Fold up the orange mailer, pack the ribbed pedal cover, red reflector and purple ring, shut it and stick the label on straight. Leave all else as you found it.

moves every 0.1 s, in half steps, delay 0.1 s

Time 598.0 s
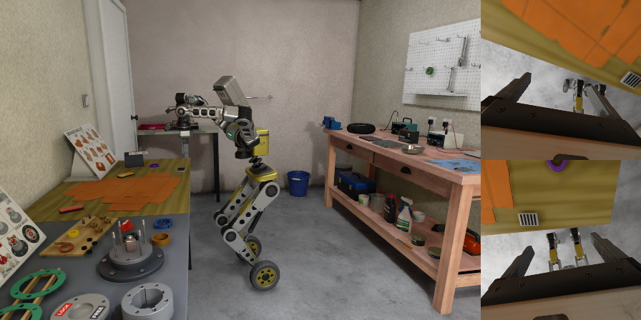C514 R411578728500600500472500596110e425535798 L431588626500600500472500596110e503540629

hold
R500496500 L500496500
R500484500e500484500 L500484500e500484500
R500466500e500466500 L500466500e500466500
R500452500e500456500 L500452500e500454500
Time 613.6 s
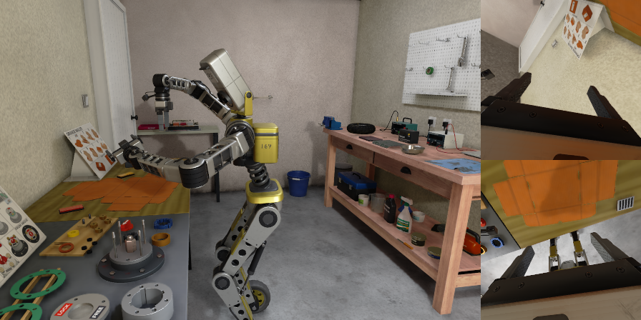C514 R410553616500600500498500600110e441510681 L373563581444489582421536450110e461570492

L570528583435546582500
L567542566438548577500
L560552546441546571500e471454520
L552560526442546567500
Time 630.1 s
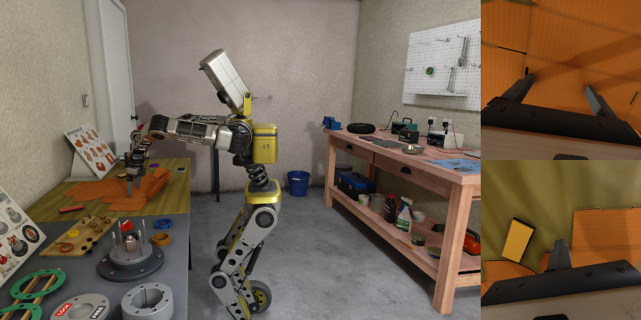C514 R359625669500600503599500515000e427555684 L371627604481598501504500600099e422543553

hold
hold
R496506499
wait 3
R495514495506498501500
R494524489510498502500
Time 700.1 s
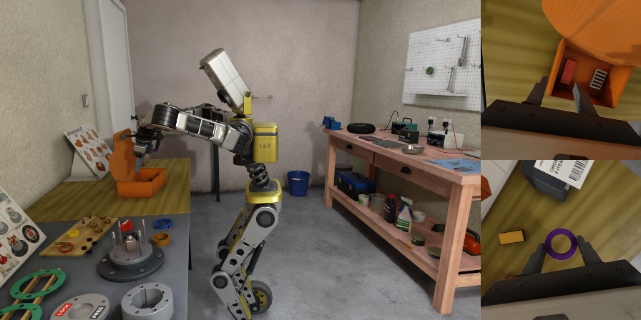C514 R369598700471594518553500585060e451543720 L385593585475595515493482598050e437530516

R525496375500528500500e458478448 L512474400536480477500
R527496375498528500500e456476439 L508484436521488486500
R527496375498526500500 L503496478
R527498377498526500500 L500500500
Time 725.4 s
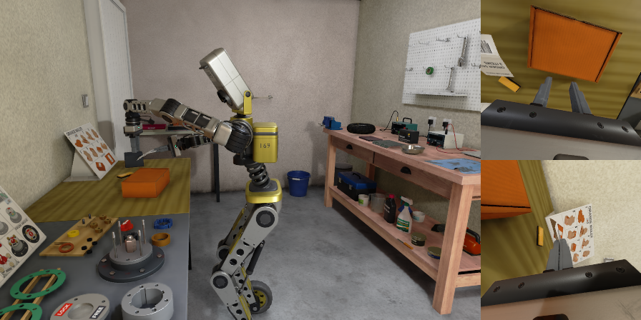C514 R385590661403520489480402498000e476581731 L373582620500600500497500400035e430529576

R543502397500510498500
R543502397500510498500
R541502396500510500500
R542502394500510500500e438552372
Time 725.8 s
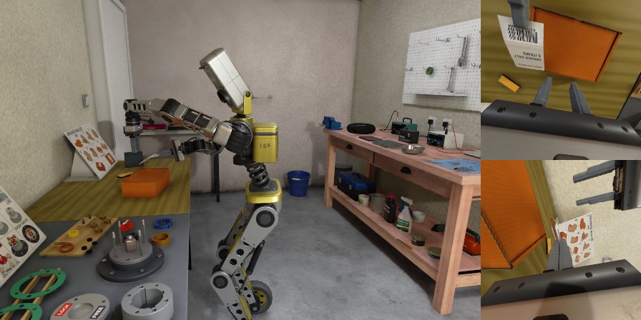C514 R394590639402521496480402499000e461596712 L373582620500600500497500400035e430529576

R544502395500510498500e446540365
R532502419500508498500
R511506461
R497506493
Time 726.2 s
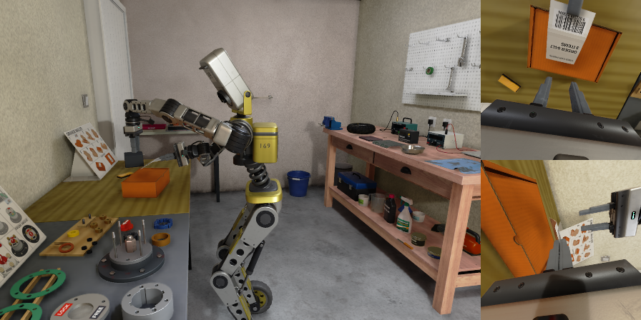C514 R402591619402521503479402500000e450606685 L373582620500600500497500400035e430529576

R496506501
hold
hold
hold
R473512502 L502524500
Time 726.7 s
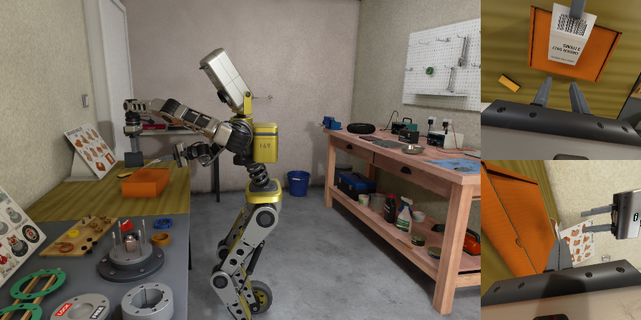C514 R401592620402521503479402500000e450606685 L373582620500600500497500400035e430529576

R451524501498500502500 L504546501
R461526502 L504556501
R487524501 L504554501
R502522500 L504554501
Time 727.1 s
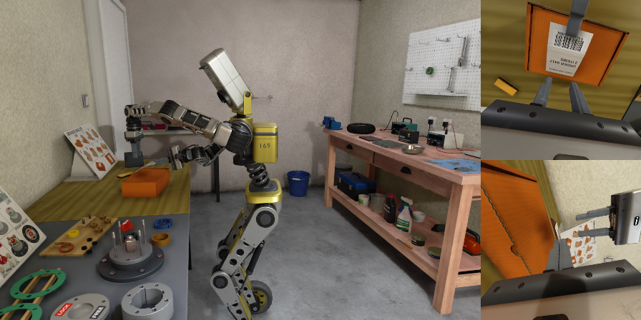C514 R394596620402521503479402501000e451606687 L374589620500600500497500400035e429531574

R506524499500498500500 L504554501
R507526497 L504554501e489528485
R508528500 L504554501e489532485
R506528499 L502544500e494524490
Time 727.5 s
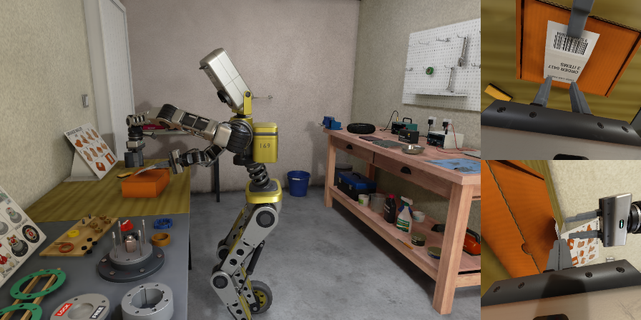C514 R395601620402521502479402501000e453608688 L375601621500600500497500400035e426535572

R506524499500500500510 L502534502502500502500
R504512501500500500509 L502528502
R502500500 L502522500500500500500
L500516498
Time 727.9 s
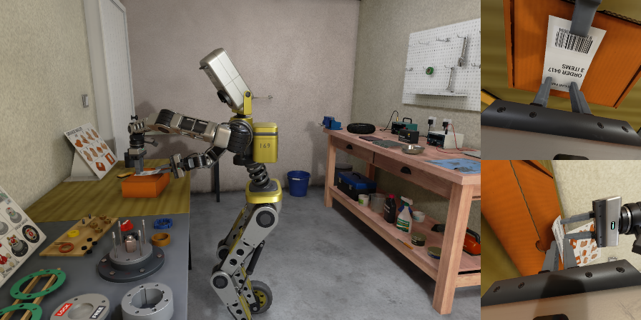C514 R396605620402521502479402501010e455609689 L375609621499600500497500400035e425539570

R500498500
hold
hold
hold
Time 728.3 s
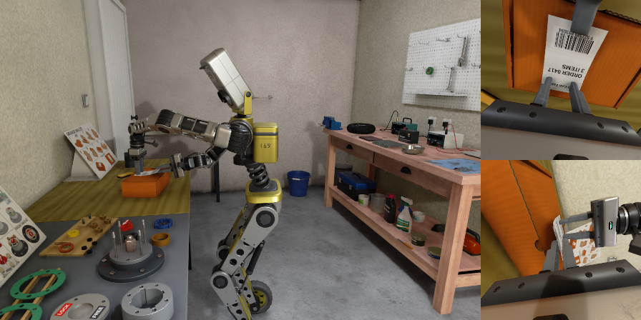C514 R397605620402521502479402501008e455609689 L375609621499600500497500400035e425539571

hold
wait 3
R496500501
hold
hold
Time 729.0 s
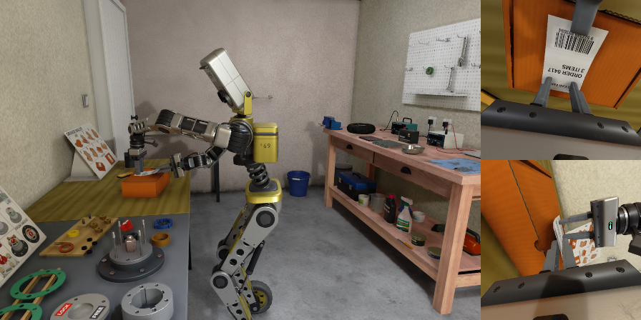C514 R396605620402521502479402501008e455609689 L375609621499600500497500400035e425539571

hold
R523502499
R546502498e509508496 L500512500
R554496497e508510493 L502496498
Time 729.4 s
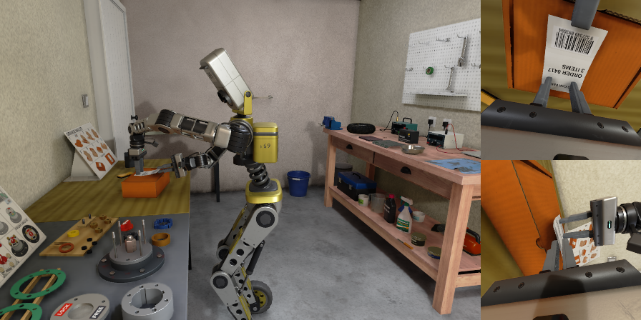C514 R400605620402521502479402501008e455609689 L375609621499600500497500400035e425539571

R549488499e508512490 L506480499
R550484497e520520484 L527480498
R552482497500500500540e531528480 L548492498
R552484497500500500540e538532478 L537518498
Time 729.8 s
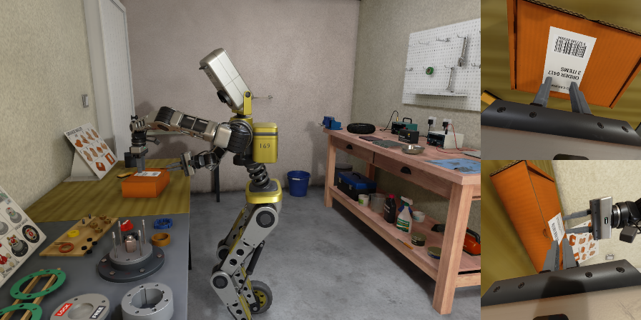C514 R411602619402521501479402501008e458612687 L379606621500600500497500400035e426536569

R548486498500502500534e538532478 L515530499
R529492498e524518485 L504506501
Re509506496 L506480501
L525480499
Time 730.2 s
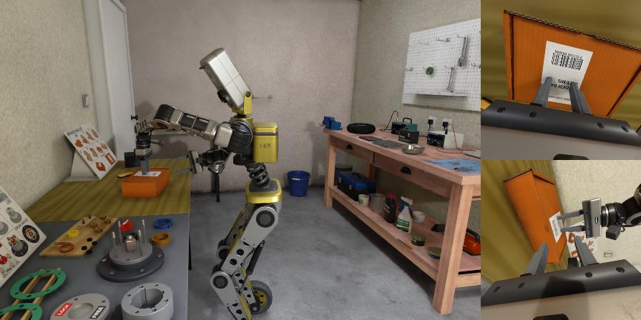C514 R419600619402521502479402501050e465618683 L383608621500600500497500400035e426534566

L546494498
L535518498
L515530499
L502508500
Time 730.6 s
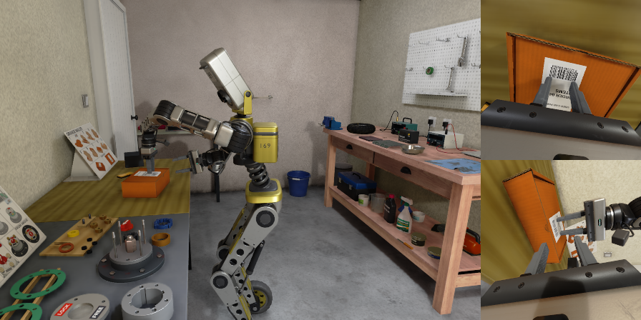C514 R419600619402521502479402501050e465618683 L389609620500600500497500400035e426530563

L506478501
L527478500
L548494498
L537518498
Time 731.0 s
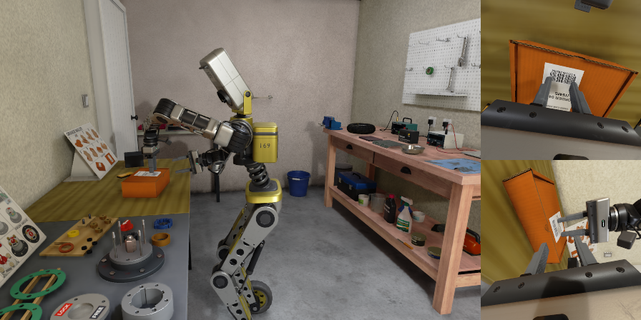C514 R418600619402521502479402501050e465618683 L393606620500600500497500400035e427528562

L515534499
L500528500
L500514500
hold
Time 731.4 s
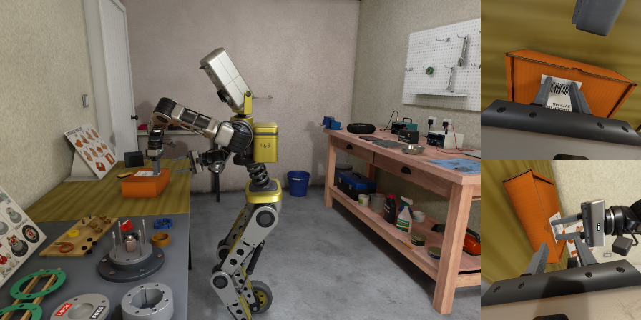C514 R419599619402521502479402501050e465618683 L397610620499600500497500400035e427527561

hold
L501470496500500498540
L503428486500500498540
L509402467500500500540
L518406447500500500535
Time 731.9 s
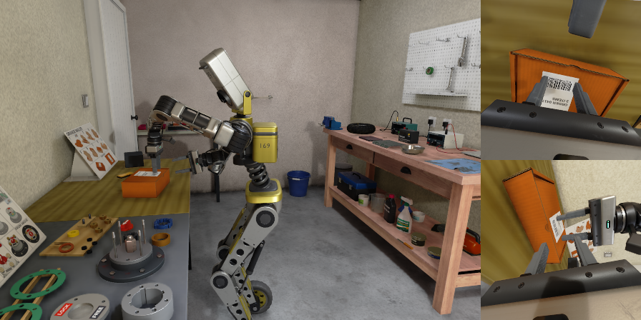C514 R418600619402521502479402501050e465618683 L397603619500600500497500400065e429524558

L518412436
L518420438
L512450462
hold
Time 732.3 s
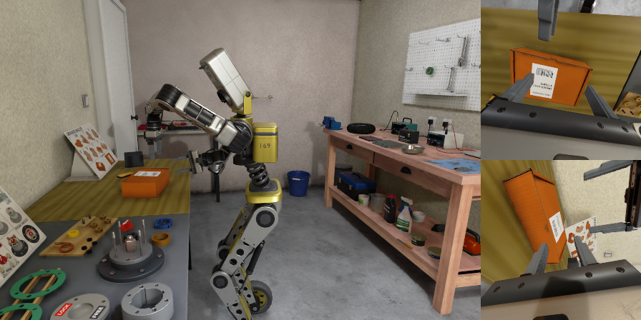C514 R418600619402521502479402501050e465618683 L401584607499600501497501400100e435513545

L500500500
hold
hold
hold
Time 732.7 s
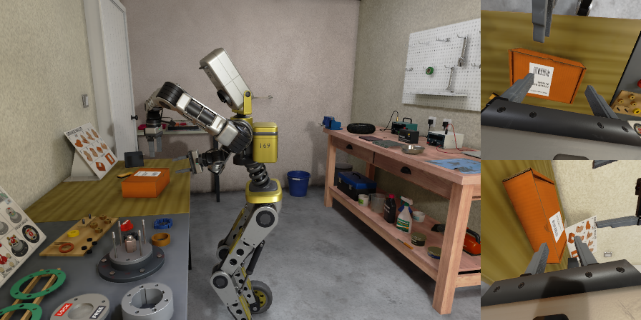C514 R418600619402521502479402501050e465618683 L401582605500600500497500400100e436512543

hold
hold
hold
hold
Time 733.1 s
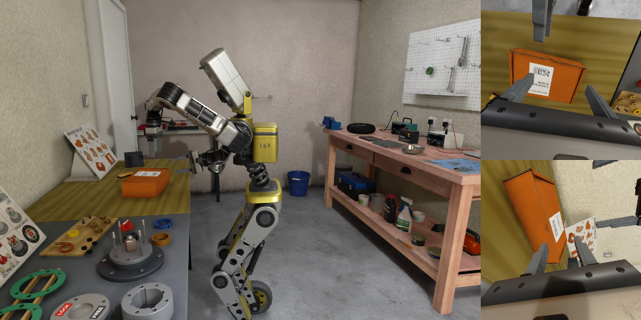C514 R419600619402521502479402501050e465618683 L401582605500600500497500400100e436512543

hold
hold
hold
hold
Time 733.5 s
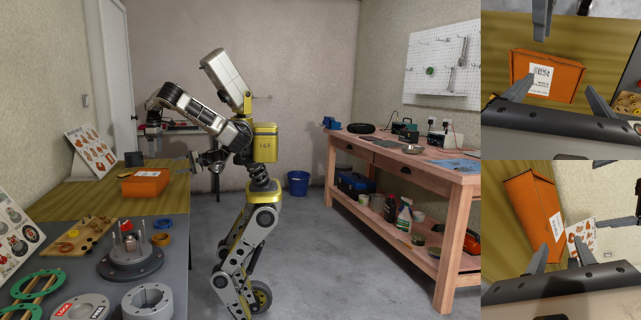C514 R419600619402521502479402501050e465618683 L401582605500600500497500400100e436512543

done
